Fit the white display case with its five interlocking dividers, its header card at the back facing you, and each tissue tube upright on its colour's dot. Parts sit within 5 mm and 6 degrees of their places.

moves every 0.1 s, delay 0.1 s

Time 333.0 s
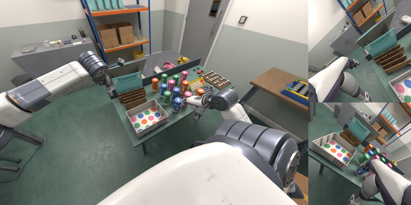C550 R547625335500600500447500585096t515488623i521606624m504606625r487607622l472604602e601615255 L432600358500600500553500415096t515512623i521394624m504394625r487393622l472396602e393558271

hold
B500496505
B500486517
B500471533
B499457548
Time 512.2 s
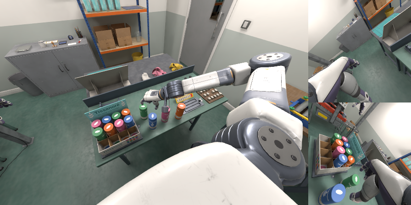C550 R494624350487598517405483528050t515502625i515591625m506543574r490540566l479539559e603555321 L324600318500600500553500415096t515512623i521394624m504394625r487393622l472396602e361559219

R552492523
R550501522498499500500
R539518516498499500500
R521539509
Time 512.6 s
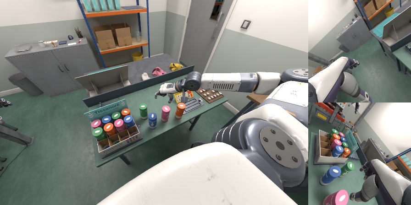C550 R515623359486598514406483528050t515502625i515591625m506543574r490540566l479539559e614558308 L324600318500600500553500415096t515512623i521394624m504394625r487393622l472396602e362559219

R507548503
R500544501
R499529500
R500514499
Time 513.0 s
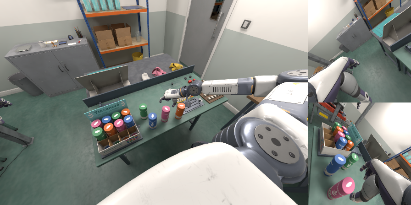C550 R518639360486598513405483528050t515502625i515591625m506543574r490540566l479539559e610558313 L324600318500600500553500415096t515512623i521394624m504394625r487393622l472396602e362559218

R501504499
hold
hold
hold
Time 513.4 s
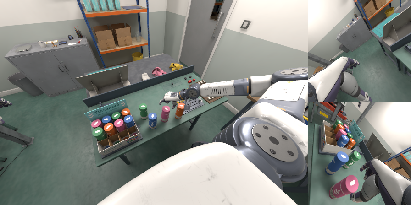C550 R518642360486598514405483528050t515502625i515591625m506543574r490540566l479539559e610558313 L324600318500600500553500415096t515512623i521394624m504394625r487393622l472396602e361559219

R499511500
R499521499
R500527499
R500524500
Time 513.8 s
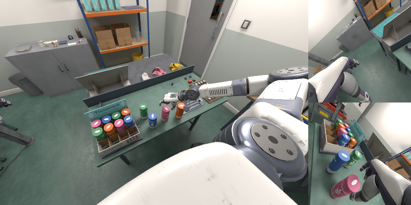C550 R518647360486598514405483528050t515502625i515591625m506543574r490540566l479539559e607558317 L324600318500600500553500415096t515512623i521394624m504394625r487393622l472396602e362559219

R500516500e495506505
R500506500500500501500
hold
Rt500505500i500494500
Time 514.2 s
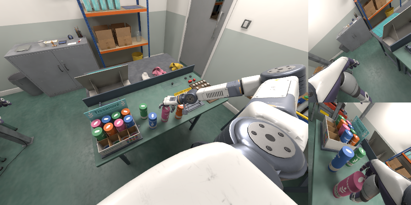C550 R518651360486598513406482528050t515502625i515591625m506543574r490540566l479539559e606559318 L324599318500600500553500415096t515512623i521394624m504394625r487393622l472396602e362559218

R500501499t500511500i500488500
Rt500511500i500488500
Rt500509500i500495500
Rt500499500
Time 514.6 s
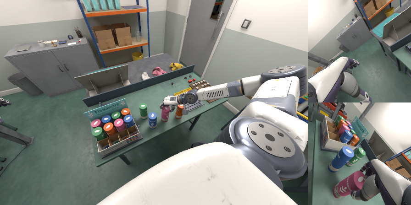C550 R518651359486598513406482528037t515510625i515581625m506543574r490540566l479539559e606559318 L324599318500600500553500415096t515512623i521394624m504394625r487393622l472396602e362559219

Rt501504500i501494500m500500499r500500499l500501499
Rt501508499i501489499m500500497r500500497l500500498
Rt500511499i501488499l501500497
Rt500513499i501488499m500500497r500500497l501501497
Ri501488499m500500497r500500497
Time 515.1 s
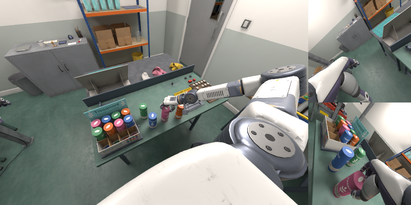C550 R518651359486598513406482528035t515511624i515580625m507543571r490540563l479539557e606559318 L324599318500600500553500415096t515512623i521394624m504394625r487393622l472396602e362559219

Rm500500497r500500497l500500498
Rm500500497r500500497l500500498
hold
Rt501513499m500500497r500501497l500501498
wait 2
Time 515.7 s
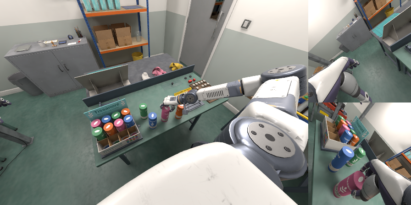C550 R518651359486598513406482528035t515511624i515579625m507543565r490541558l479541553e606559318 L324599318500600500553500415096t515512623i521394624m504394625r487393622l472396602e362559219

R498487499m500501498r499501498l500501499
R496473498
R494457497
R493449495m500501499r500502499l500500499e513493482
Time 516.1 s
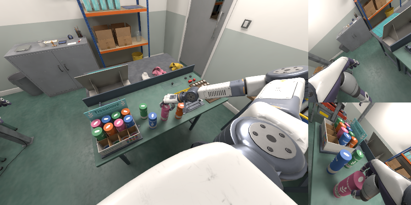C550 R517642359486598513406482528036t515511624i515579625m507544564r490542556l478542552e609558314 L324599318500600500553500415096t515512623i521394624m504394625r487393622l472396602e362559218

R492443494
R490444494
R487447492
R481450488
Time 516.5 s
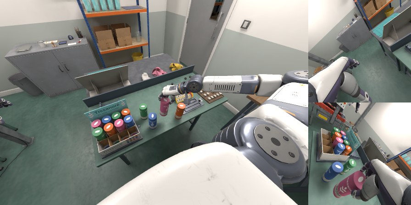C550 R513621356486598514406482528036t515511624i515579626m507545563r490543556l478541551e613557308 L324600318500600500553500415096t515512623i521394624m504394625r487393622l472396602e362559219

R471460482
R461472476
R454486471
R452495470
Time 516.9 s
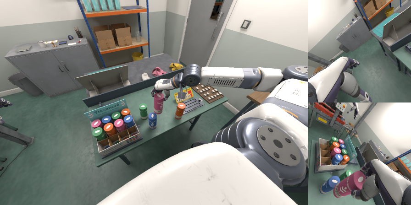C550 R499609348486598514406483528036t515511624i515579626m507545563r490543556l478541551e608555316 L324600318500600500553500415096t515512623i521394624m504394625r487393622l472396602e362559219

R452499469
R452500469
R452500468
R451500468
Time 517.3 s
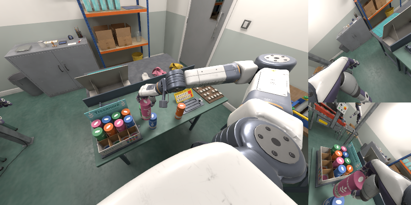C550 R480609335486598514406483528036t515511624i515579626m507545563r490543556l478541551e591554332 L324600318500600500553500415096t515512623i521394624m504394625r487393622l472396602e362559218

R452502469
R456509472e439505529
R469526481e455515518 Le500501500
R484541490e473525508
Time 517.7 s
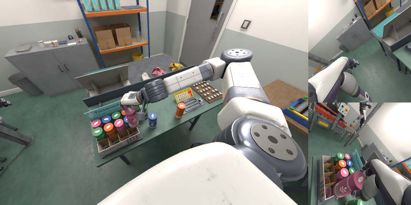C550 R463613325486598514406482528036t515511624i515579625m507545563r490543556l478541551e569557344 L324600318500600500553500415096t515512623i521394624m504394625r487393622l472396602e362559219

R496543496
R501534499t502513499
R501519500
hold
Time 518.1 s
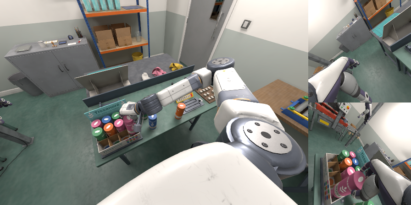C550 R461627324486598513406482528036t516511625i515579626m507545563r490543556l478541551e566566344 L324600318500600500553500415096t515512623i521394624m504394625r487393622l472396602e361560218

hold
hold
R501500500
hold
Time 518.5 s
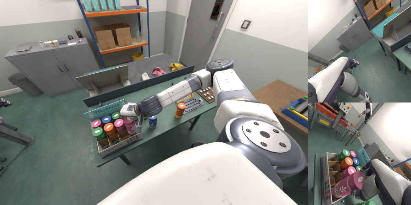C550 R461627324486598513406482528036t516511625i515579626m507545563r490543556l478541551e566566344 L324600318500600500553500415096t515512623i521394624m504394625r487393622l472396602e362560219

hold
hold
hold
R500505501500500499500
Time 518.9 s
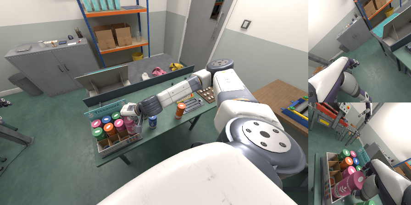C550 R461627324486598513406482528036t516511625i515579626m507545563r490543556l478541551e566566344 L324600318500600500553500415096t515512623i521394624m504394625r487393622l472396602e362560219

R501511502
R501515501499500499500
R501515501
R500510500
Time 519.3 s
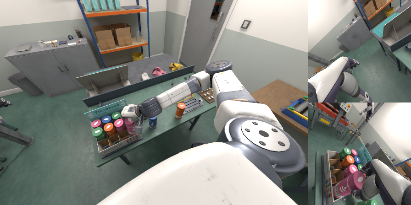C550 R462632324487598513405484528036t516511625i515579625m507545563r490543556l478541551e566569343 L324600318500600500553500415096t515512623i521394624m504394625r487393622l472396602e362560218

hold
hold
hold
R500512500
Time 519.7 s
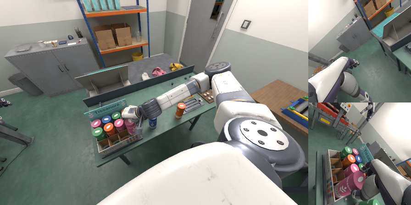C550 R462633324487598513405484528036t516511625i515579626m507545563r490543556l478541551e566570343 L324600318500600500553500415096t515512623i521394624m504394625r487393622l472396602e362560219

R500526500e495513498
R500535500
R500535500
R500529500
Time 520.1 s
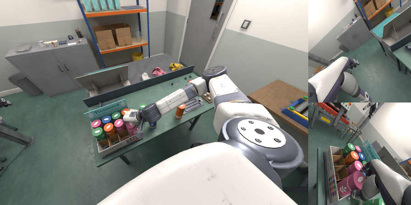C550 R462645324487598513405484528036t516511625i515579626m507545563r490543556l478541551e565576342 L324600318500600500553500415096t515512623i521394624m504394625r487393622l472396602e362560218

R501522500
R500511500t500513499
R500505500t500510499i501491499
R500500500t500503500i500497500
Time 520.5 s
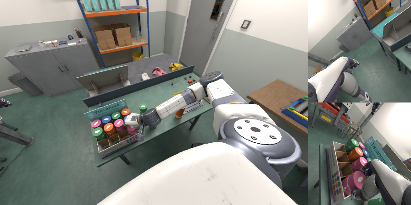C550 R462651324487598513405484528036t516511625i515579625m507545563r490543556l478541551e564580341 L324600318500600500553500415096t515512623i521394624m504394625r487393622l472396602e362560219

Rt500499500i500501500
R500499500t500497500i500503500
Rt500495500i500505500
hold
Rt500499500i500503500m500499502r500499502l500499501
Rt500501500m500499506r500498504l500499503
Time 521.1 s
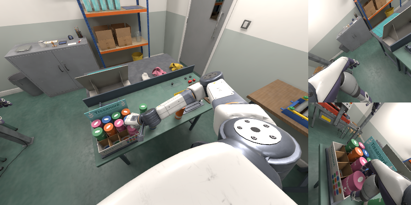C550 R462651324487598513405484528044t516506625i515585626m507545563r490543556l478541551e564580341 L324600318500600500553500415096t515512623i521394624m504394625r487393622l472396602e362560219

R501494499i500501500r500496505l501498506
R502482499m500500506r500499506
R512476504500501500500t499496500i500506500m500500506r500500504l501500502e514481501
R528481513500502500500r500501503l500500502e532477495
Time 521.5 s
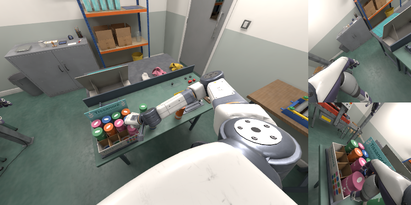C550 R462647324487598513405484528043t516507625i515586626m507544570r490540562l478539556e567576341 L324600318500600500553500415096t515512623i521394624m504394625r487393622l472396602e362560218

R543491520500503500500r500500502e547479486
R550496525500504500500t500498500i500501500r500500502l500499502e554481479
R551498526500504500500l501500502e553481475
R550499525500503500500r500500501e548481472
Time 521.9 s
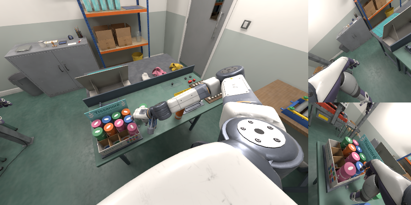C550 R479643332487598514407483532050t515503625i515592626m507544574r490541565l478539558e586568334 L324600318500600500553500415096t515512623i521394624m504394625r487393622l472396602e362560219

R550499525500503500500
R549500526500504500500
R550500526500504500500
R551499526500503500500
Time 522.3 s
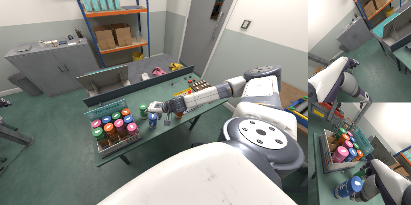C550 R499643342488598514409483537050t515502625i515592626m507544574r490541566l479539559e603561321 L324600318500600500553500415096t515512623i521394624m504394625r487393622l472396602e362560219

R550499526500503500500
R550499526500504500500
R547499524500504500500
R544499523500503499500
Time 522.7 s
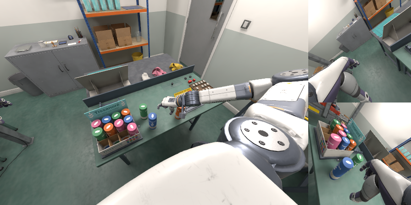C550 R519642352488598515411483541050t515502625i515592626m507544574r490541566l479539559e613557308 L324600318500600500553500415096t515512623i521394624m504394625r487393622l472396602e362560219

R540499521500502499500
R539499520500503500500
R538499520500503500500e509497484
R535499518501502500500e508502485
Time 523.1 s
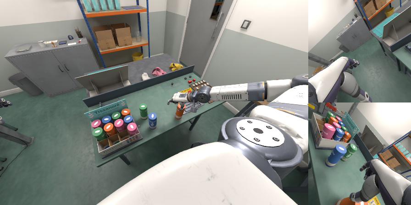C550 R536642360489598515412483545050t515502625i515592626m507544574r490541566l479539559e617554301 L324600318500600500553500415096t515512623i521394624m504394625r487393622l472396602e362560219

R530499515500501500500e507504487
R523500511500501500500e504503491 Le501500500
R513500507500501500500
hold
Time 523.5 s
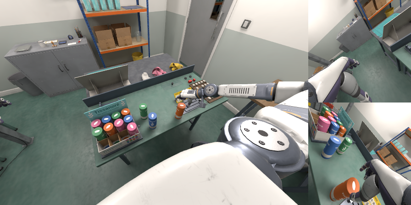C550 R547642366489598516413483547050t515502625i515592626m507544574r490541566l479539559e619555297 L324600318500600500553500415096t515512623i521394624m504394625r487393622l472396602e362560219

R501501500
hold
hold
R500511499
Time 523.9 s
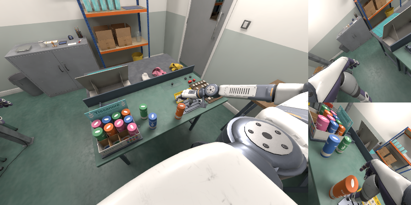C550 R547642367489598516413483547050t515502625i515592626m507544574r490541566l479539559e619556297 L324600318500600500553500415096t515512623i521394624m504394625r487393622l472396602e362561219

R500522498
R500528499
R499524500
R500515501
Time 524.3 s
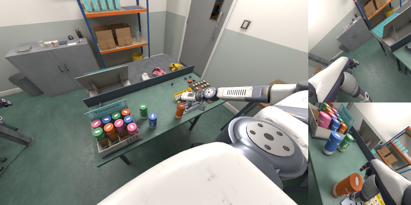C550 R547650366489598516413483547050t515502625i515592626m507544574r490541566l479539559e617558301 L324600318500600500553500415096t515512623i521394624m504394625r487393622l472396602e362561219

R500506500
hold
Rt500505500i500495500
Rt500511500i500489500
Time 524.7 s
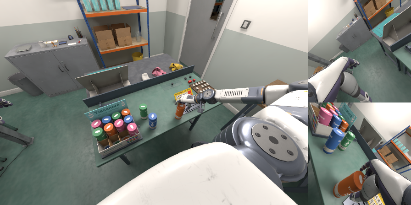C550 R547653366489598516413483547050t515502625i515591626m507544574r490541566l479539559e617559302 L324600318500600500553500415096t515512623i521394624m504394625r487393622l472396602e362561219

Rt500511500i500489500
R500501500t500505500i500495500
Rt500503500i500497500
Rt501507499i501493499m500500497r500500497l500500498
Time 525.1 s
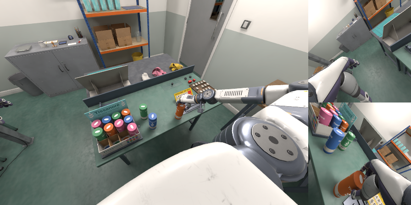C550 R547653366489598516413483547037t515511625i515582626m507544574r490541566l479539559e617559302 L324600318500600500553500415096t515512623i521394624m504394625r487393622l472396602e362561219

Rt501510499i501489499
Ri501490499m500500497r500500497l501500497
Rt500513499i501488499m500500497r500500497
Rm500500497l501501498
Rm500500497r500500497l500500498
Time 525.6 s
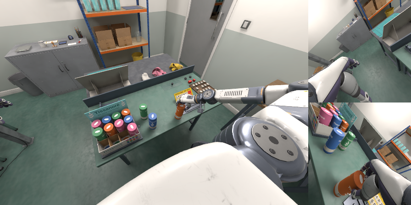C550 R547653366489598516413483547034t515513624i515581625m507544569r490541562l479539556e617559302 L324600318500600500553500415096t515512623i521394624m504394625r487393622l472396602e362561219

Rm500500497l500500498
Rm500500497r500501497l500500498
hold
R499493500t501512499m500500497r500501498l500501498
R497481499
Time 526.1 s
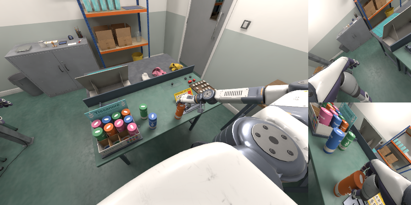C550 R547653366489598516413483547034t515513624i515580625m507544565r490541558l479540553e617558301 L324600318500600500553500415096t515512623i521394624m504394625r487393622l472396602e362561219

R494465498m500501498r499501498
R492452497
R491445496l500501499
R491443496
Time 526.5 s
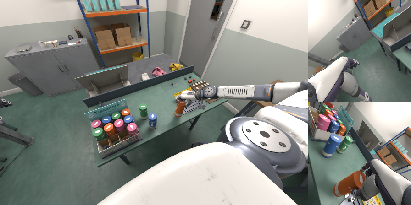C550 R545638365489598516413483547035t515513625i515580625m507545563r490542556l479541552e620553295 L324600318500600500553500415096t515512623i521394624m504394625r487393622l472396602e362561219

R488444496
R482446494e504498488
R472455490500499501500 Le500498499
R462467486500498501500
